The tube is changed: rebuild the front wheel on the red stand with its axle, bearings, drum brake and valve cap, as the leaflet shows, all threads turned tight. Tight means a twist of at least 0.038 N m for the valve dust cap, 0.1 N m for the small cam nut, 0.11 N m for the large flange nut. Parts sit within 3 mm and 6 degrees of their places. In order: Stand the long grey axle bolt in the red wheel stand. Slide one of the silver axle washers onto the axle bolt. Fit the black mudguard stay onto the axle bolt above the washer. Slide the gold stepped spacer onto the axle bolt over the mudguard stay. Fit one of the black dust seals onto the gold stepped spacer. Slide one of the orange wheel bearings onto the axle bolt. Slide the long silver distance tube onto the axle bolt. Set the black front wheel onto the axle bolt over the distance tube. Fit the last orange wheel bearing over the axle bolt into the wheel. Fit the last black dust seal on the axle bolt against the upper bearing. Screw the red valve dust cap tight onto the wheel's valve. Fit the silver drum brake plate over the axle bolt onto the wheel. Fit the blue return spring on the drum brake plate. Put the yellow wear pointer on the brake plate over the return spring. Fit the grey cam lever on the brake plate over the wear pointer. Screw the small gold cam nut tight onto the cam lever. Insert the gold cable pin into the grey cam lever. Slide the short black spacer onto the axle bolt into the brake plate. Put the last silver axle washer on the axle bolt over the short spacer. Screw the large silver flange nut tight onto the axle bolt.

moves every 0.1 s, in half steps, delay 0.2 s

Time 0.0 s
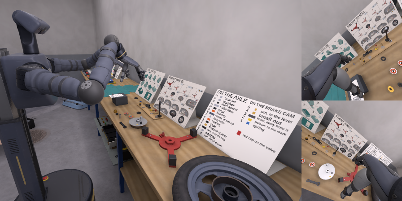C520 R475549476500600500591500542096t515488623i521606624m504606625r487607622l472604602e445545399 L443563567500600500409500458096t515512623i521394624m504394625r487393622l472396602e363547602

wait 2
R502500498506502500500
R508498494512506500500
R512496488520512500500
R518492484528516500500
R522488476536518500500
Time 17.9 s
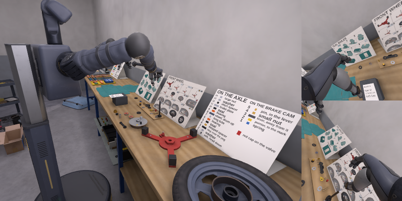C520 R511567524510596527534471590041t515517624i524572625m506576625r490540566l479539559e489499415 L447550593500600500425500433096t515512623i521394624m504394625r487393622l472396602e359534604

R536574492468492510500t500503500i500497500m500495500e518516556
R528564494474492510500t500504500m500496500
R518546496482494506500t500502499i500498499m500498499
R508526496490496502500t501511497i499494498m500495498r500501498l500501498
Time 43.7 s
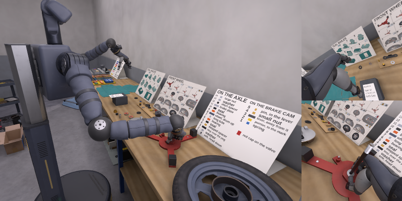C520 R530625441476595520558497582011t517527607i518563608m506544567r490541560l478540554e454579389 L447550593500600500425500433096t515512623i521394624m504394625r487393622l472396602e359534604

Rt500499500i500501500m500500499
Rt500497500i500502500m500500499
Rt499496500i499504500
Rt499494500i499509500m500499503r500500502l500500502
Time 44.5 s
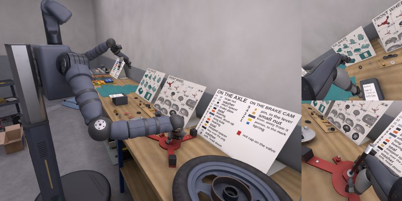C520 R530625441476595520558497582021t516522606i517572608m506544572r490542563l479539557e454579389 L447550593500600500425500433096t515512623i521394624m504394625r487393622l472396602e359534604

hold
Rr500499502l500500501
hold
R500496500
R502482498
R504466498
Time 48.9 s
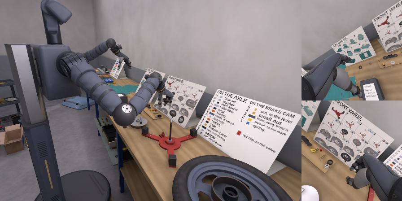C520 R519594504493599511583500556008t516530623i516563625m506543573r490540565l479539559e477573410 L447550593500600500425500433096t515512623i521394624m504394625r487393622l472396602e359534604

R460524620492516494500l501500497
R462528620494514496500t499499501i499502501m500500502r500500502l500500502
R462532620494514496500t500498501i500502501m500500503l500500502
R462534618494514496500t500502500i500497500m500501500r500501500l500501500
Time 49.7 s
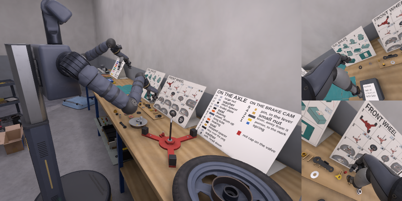C520 R504608553499600502592500538003t515534624i516560624m506544573r490540565l478539559e471582465 L447550593500600500425500433096t515512623i521394624m504394625r487393622l472396602e359534604

R478532568498506498500t500497501e476484564
R486522544i500501500
R496512520
hold
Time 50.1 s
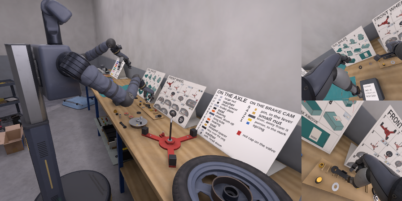C520 R498614569501600500594500534007t515531624i515562625m506544574r490540566l478540559e465579481 L447551593500600500425500433096t515512623i521394624m504394625r487393622l472396602e359535604

R500500498
Rl501499500
R500502500
R506512500500502500500
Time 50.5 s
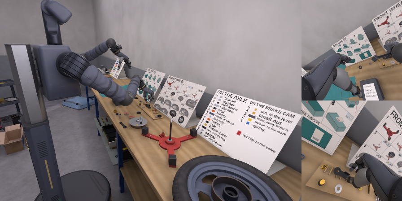C520 R498615570501600500594499534007t515531624i515562625m506544574r490540566l479539559e464579481 L447550593500600500425500433096t515512623i521394624m504394625r487393622l472396602e359535604

R510520502500502502500
R508522502500502502500
R504520500
R500520500
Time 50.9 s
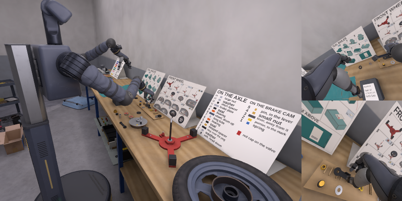C520 R500619570499600500594501533007t515531624i515562625m506544574r490540566l479539559e464579482 L447550593500600500425500433096t515512623i521394624m504394625r487393622l472396602e359535604

R500518500
R500512500
hold
hold
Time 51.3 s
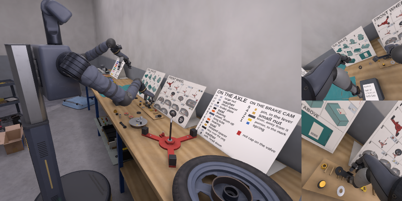C520 R500622570500600500594500533007t515531624i515562625m506544574r490540566l479539559e463580482 L447550593500600500425500433096t515512623i521394624m504394625r487393622l472396602e359535604

Rt500505500i500496500
hold
Rt500505500i501495500
Rt500500499i501495500
Rt500499500i501495500
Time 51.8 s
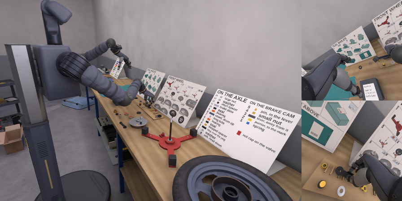C520 R500622570500600500594500533001t515535625i516559625m506544574r490540566l479539559e463580482 L447550593500600500425500433096t515512623i521394624m504394625r487393622l472396602e359535604

Rt500505499i500496499
Rt501511498i501493497m500500497r500500498l500501498
Rt501512497i501492497r500500497l500500498
Rt501510497i502491497m500500497r500500497l500500497
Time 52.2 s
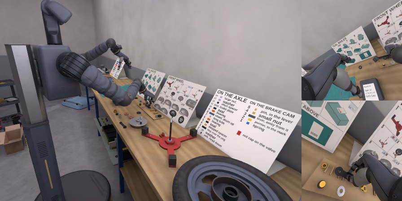C520 R500622570500600500594500533000t515537624i516554625m506544574r490540566l479539559e463580482 L447550593500600500425500433096t515512623i521394624m504394625r487393622l472396602e359535604

Rt501510496i502490496m500500497r500500497
Rt501511496i502488495m500500497r500500497l500501498
Rt501512496i502487495m500500497l500501498
Rt501514495i502487494m500500497r500501498
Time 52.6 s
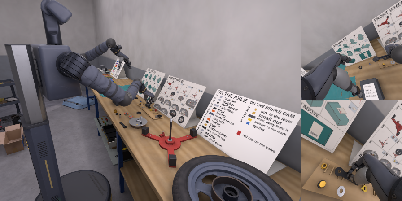C520 R500622570500600500594500533000t515540624i517553625m506544570r490540562l479539556e463580482 L447550593500600500425500433096t515512623i521394624m504394625r487393622l472396602e359535604

R500498500t501511496i501490496
R500496500t500504499i500496499m500500501r500500501
R500494500t500499500i500501500m500500502l500500501
R500486500t500497500i500502500
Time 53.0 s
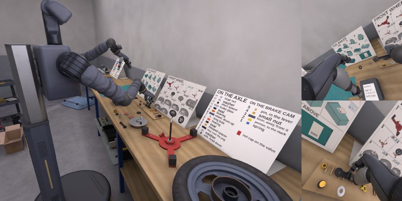C520 R500622570500600500594500533000t515540624i516554625m507544567r490541560l479540554e463580482 L447550593500600500425500433096t515512623i521394624m504394625r487393622l472396602e359535604

R500478500t500497500i500503500
R500476500t501496500i500504500
R500480498t500495500i499506500m500500502r500500502l500500502
R500488500m500499503l501499503
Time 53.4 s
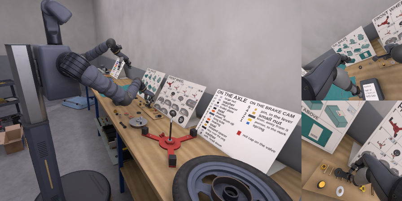C520 R500618570500600500594500533000t515537624i516556625m507544569r490540561l478540555e464579482 L447550593500600500425500433096t515512623i521394624m504394625r487393622l472396602e359535604

R500496500t500497500i499504500m500499504r500500502
Rr500500502l500500502
Rm500500502r500500502l500500502
Rr500500502
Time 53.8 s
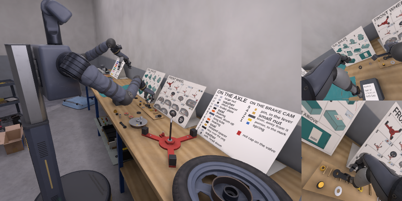C520 R500616570500600500594500533006t515532624i515562625m507543573r491540564l479539559e464579482 L447550593500600500425500433096t515512623i521394624m504394625r487393622l472396602e359535604

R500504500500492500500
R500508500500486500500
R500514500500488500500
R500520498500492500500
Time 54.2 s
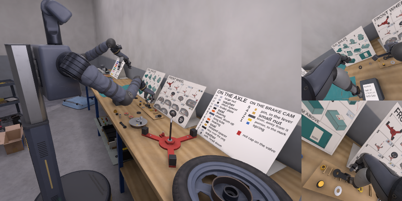C520 R500618570500600500592500539006t515532624i515562625m507543574r491540566l479539560e464579481 L447550593500600500425500433096t515512623i521394624m504394625r487393622l472396602e359535604

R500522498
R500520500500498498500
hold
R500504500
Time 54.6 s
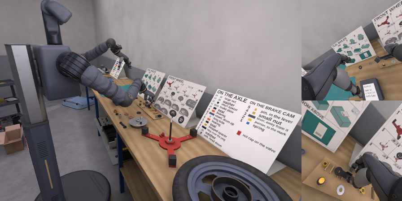C520 R500622570500600500591500542006t515532624i515562625m507543574r491540566l479539560e464580480 L447550593500600500425500433096t515512623i521394624m504394625r487393622l472396602e359535604

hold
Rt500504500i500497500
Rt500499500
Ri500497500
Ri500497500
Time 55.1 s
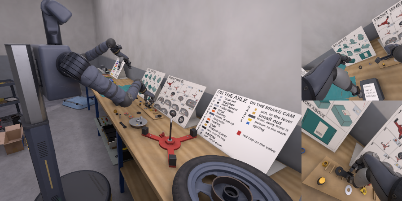C520 R500622570500600500591500542004t515532624i516560625m507543574r491540566l479539560e464580480 L447550593500600500425500433096t515512623i521394624m504394625r487393622l472396602e359535604

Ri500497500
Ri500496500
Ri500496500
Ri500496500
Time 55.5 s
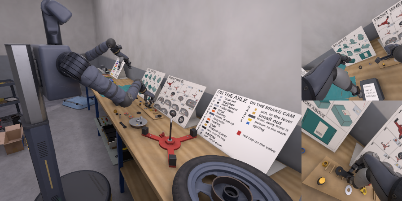C520 R500622570501600500591500542004t515531624i516556625m507543574r491540566l479539560e464580480 L447550593500600500425500433096t515512623i521394624m504394625r487393622l472396602e359535604

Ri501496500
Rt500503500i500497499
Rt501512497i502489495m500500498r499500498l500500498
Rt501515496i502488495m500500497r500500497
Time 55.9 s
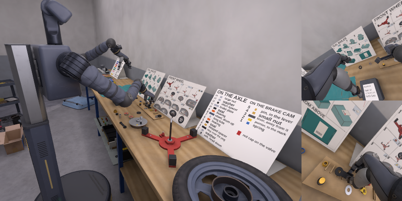C520 R500622570501600500591500542003t515530624i516553626m507543574r491540566l479539560e464580480 L447550593500600500425500433096t515512623i521394624m504394625r487393622l472396602e359535604

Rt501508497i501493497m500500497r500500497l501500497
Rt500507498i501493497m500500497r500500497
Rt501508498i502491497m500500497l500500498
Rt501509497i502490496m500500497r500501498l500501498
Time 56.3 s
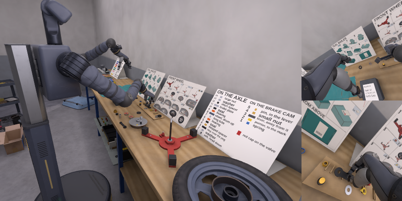C520 R500622570500600500591500542000t515536623i517550624m507543570r490540562l479539557e464580480 L447550593500600500425500433096t515512623i521394624m504394625r487393622l472396602e359535604

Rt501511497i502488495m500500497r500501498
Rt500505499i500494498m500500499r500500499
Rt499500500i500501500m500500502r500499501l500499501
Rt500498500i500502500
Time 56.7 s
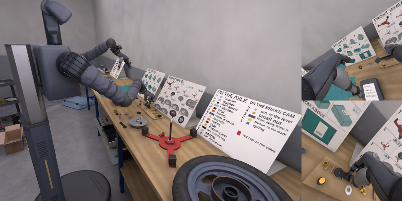C520 R500622570500600500591500542000t515536623i517550624m507543567r490541560l479540555e464580480 L447550593500600500425500433096t515512623i521394624m504394625r487393622l472396602e359535604

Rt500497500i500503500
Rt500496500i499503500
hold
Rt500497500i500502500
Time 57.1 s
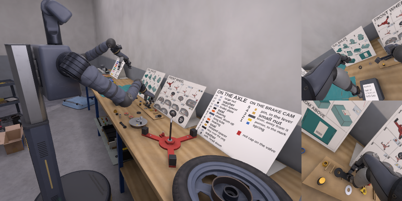C520 R500622570500600500591500542000t515533623i517553624m507543569r490540561l479539556e464580480 L447550593500600500425500433096t515512623i521394624m504394625r487393622l472396602e359535604

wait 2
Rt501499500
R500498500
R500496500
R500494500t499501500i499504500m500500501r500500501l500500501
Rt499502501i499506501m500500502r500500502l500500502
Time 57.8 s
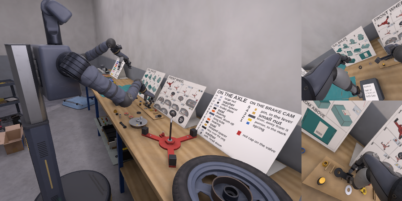C520 R500622570500600500591500542004t516530623i517555624m507544569r490540561l479539556e464580480 L447550593500600500425500433096t515512623i521394624m504394625r487393622l472396602e359535604

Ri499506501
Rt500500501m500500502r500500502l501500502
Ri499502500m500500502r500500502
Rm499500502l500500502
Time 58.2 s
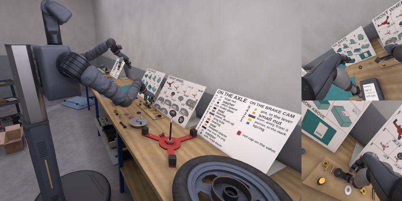C520 R500621570500600500591500542006t515532624i516561625m507544572r491540564l479539558e464580480 L447550593500600500425500433096t515512623i521394624m504394625r487393622l472396602e359535604

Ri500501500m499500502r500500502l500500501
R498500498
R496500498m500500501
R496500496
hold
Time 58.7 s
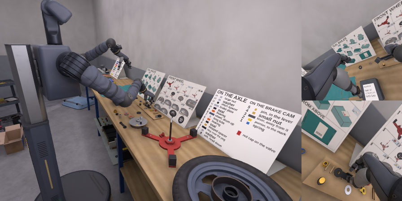C520 R500621570501600500591500542007t515531624i516562625m506544574r491540566l479539559e464581479 L447550593500600500425500433096t515512623i521394624m504394625r487393622l472396602e359535604

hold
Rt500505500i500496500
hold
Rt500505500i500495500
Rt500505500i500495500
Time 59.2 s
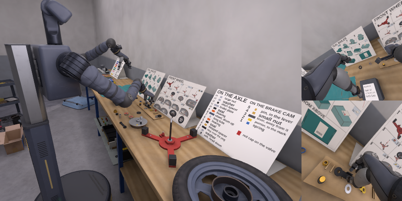C520 R499621569501600500591500542003t515533625i516560625m506544574r491540566l479539559e464581479 L447550593500600500425500433096t515512623i521394624m504394625r487393622l472396602e359535604

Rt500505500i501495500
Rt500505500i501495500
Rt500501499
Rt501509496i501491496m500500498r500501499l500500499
